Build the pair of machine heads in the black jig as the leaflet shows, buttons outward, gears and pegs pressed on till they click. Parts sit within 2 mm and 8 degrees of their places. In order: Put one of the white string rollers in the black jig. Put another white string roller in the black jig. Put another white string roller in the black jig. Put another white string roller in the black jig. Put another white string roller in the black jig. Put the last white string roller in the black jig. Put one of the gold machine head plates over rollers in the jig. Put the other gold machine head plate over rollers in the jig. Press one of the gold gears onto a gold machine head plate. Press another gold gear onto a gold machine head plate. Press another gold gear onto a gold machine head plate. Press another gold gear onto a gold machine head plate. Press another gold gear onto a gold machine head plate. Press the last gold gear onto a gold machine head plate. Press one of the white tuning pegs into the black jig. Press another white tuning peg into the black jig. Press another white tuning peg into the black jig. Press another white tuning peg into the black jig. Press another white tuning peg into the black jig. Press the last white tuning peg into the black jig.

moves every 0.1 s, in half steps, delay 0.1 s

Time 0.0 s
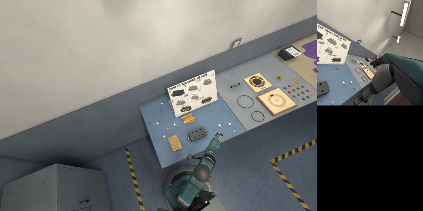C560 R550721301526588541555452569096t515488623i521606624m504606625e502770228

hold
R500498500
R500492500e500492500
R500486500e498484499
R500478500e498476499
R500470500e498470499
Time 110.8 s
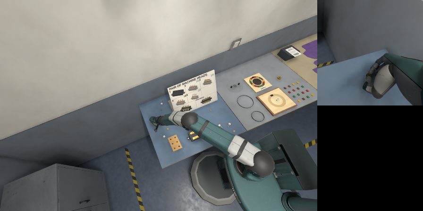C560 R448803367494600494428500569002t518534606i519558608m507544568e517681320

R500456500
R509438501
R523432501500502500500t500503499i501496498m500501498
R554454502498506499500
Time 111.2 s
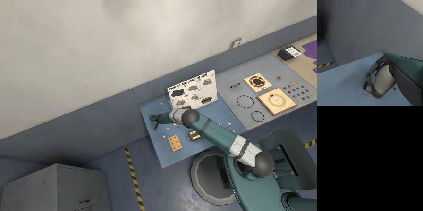C560 R450791367493600495428499570002t518534606i518557608m507544565e519669320

R583480502498510499500
R597496502500512500500
R602500498500512500500
R603500493498512499500
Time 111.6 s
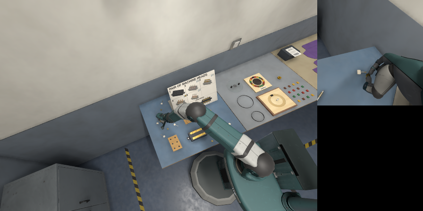C560 R467789367493600495434499575002t518534607i519557608m507545564e523660323

R602502491498512499500
R600502487498512499500
R599500484498512499500
R600500480500512500500
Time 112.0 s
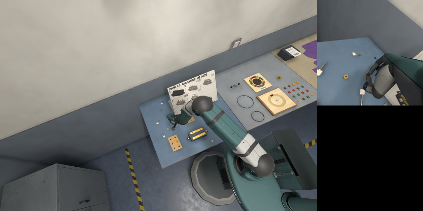C560 R492789364492600495442500581002t517534607i519557608m507545564e532652328

R599500477500514500500
R598502471498514499500
R597502469499512497500
R595502465499512497500
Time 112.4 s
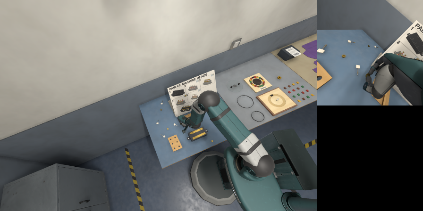C560 R514789358492600496450500587002t517534607i519557608m507545564e539649332

R593502461500514500500
R587500459500514500500
R577500460498512499500
R557502468498510499500
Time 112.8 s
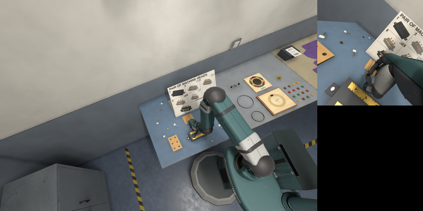C560 R532788349492600497460500591002t518534607i519557608m507545564e545649336

R538502479500506500500
R525500488500504500500
R514500493
R507500497
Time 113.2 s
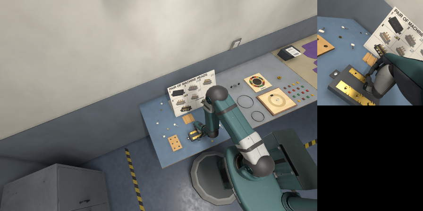C560 R538789345492600497463500593002t518534607i519557608m507545564e548650338

hold
hold
R502506501500500500500
R502512501
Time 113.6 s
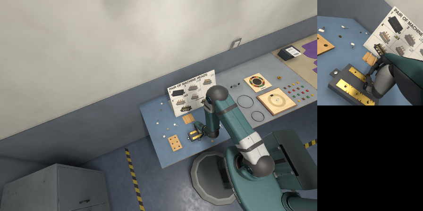C560 R538789345492600497463500593002t518534607i519557608m507545564e548651338

R502514501t501504498
R500514500
R500512500
R500508500
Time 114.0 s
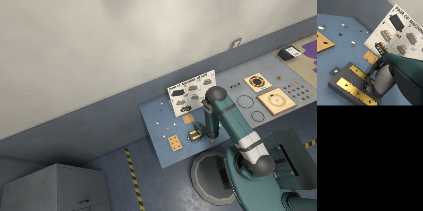C560 R539792345492600497463500593002t518534607i519557608m507545564e547654340

R500506500
R500504500
R500502500
hold
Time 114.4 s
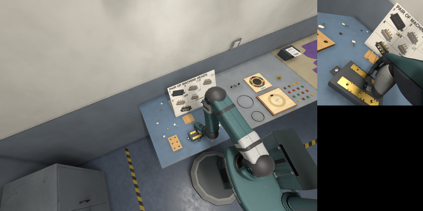C560 R539793345492600497463500593002t518534607i519557608m507545564e547655340

hold
R500506500t501505497i500495498
R500510500t501509495i501491496m500499501
R500510500t502513493i502488493
R500512500m500500499
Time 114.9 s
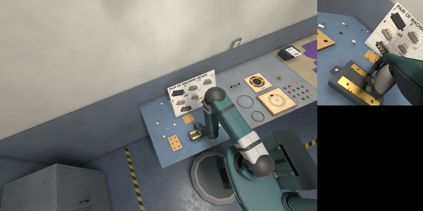C560 R538794345492600497463500593002t518534606i518557608m507545564e547656340

R500516500500500500500
R498518499m500501498
Rt501514493i494489494
R497516498
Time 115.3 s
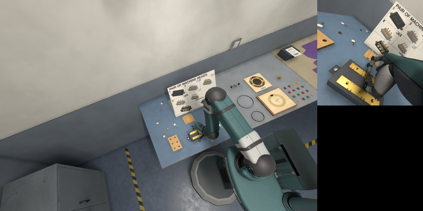C560 R539794345491600498464499593002t518533606i527556607m507545564e547657341

hold
hold
R497508498
R497500498
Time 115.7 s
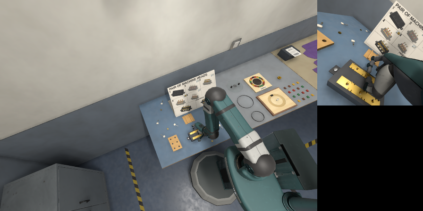C560 R539795345491600497464499593002t517534606i526556606m507545563e547657340

R497494498
R498490496
R498490496
hold
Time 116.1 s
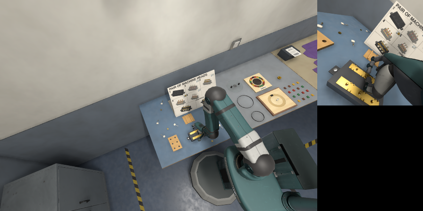C560 R539794346491600497464500593002t517533608i526555608m507545563e547656340

hold
R496500495
R496504495t502511494i495493495
Rt501504498i497497498
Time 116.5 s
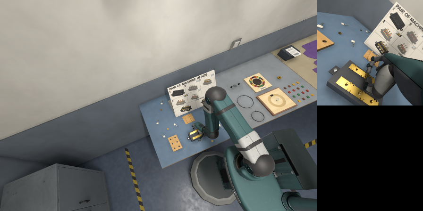C560 R539793346492600497464500593002t517533608i526555608m507545563e547656340

Rt500499500i501501500
R498502499t501496501i503502500
Rt500494501i503505500
Rt501492501i500512501m500499505
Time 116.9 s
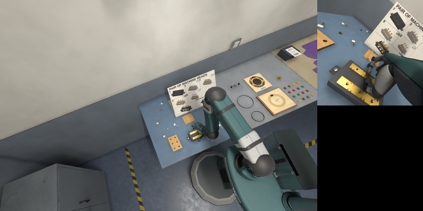C560 R539794345492600497463499593004t516531608i526555607m507545563e547656340

Rt501493500i495514501m500499506
Rt501500498i493507500m500500506
Ri494500500m500500506
Rt500503499i496498500m500499505
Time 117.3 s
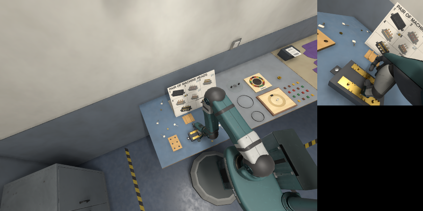C560 R538794345492600497463499593014t517527607i520567608m507544570e547656340

Ri498498500
Rt500501500
Rm500500501
R499496502t500499500i499501500
R489484509500498500500
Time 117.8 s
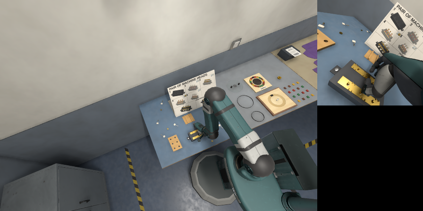C560 R538794345492600497463499593011t517528607i518566608m507543574e547656340

R477472521500496500500
R454480541501490498500
R430492559501486496500
R418498566501486496500
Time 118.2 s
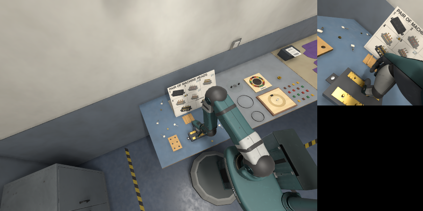C560 R533790350492600498460499592013t517527607i517567608m507543574e546651337

R412498564501486498500
R410498560501486498500
R409498558502484497500
R409500555504484498500
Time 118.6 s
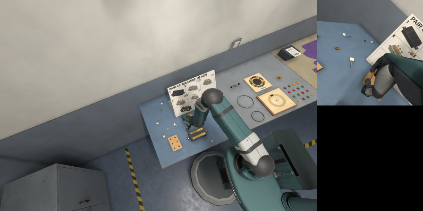C560 R512790366496600497448500586013t517527607i517567608m507543574e539651333

R407500554503486499500
R406498551501488498500
R407498554501490498500
R413500560503492499500
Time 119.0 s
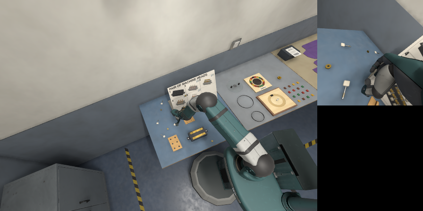C560 R494790377498600498441500581013t517527607i517567608m507543574e535655332

R417500565503494499500
R422498571
R428500572502498501500
R440512566
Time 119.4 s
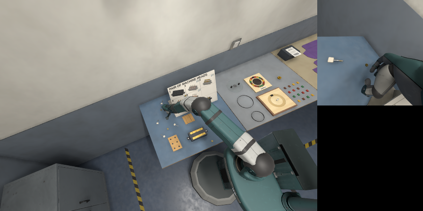C560 R473790393499600498437501577013t517527607i517567608m507543574e530670333

R453526553
R472534532
R488536514
R499528504
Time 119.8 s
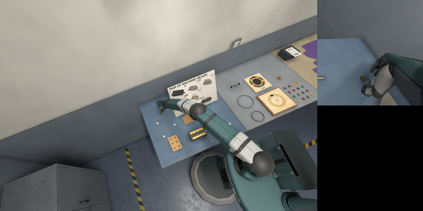C560 R465794402499600498436501577013t517527607i517567608m507543574e529683333

R502518501
hold
R500504500
hold
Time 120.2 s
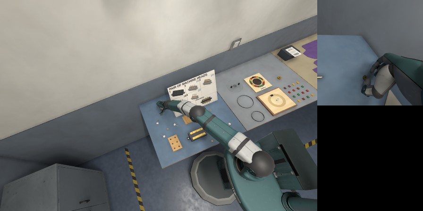C560 R464799403499600499436500577013t517527607i517567608m507543574e530688333

hold
R501506498
R501512498
R499516497
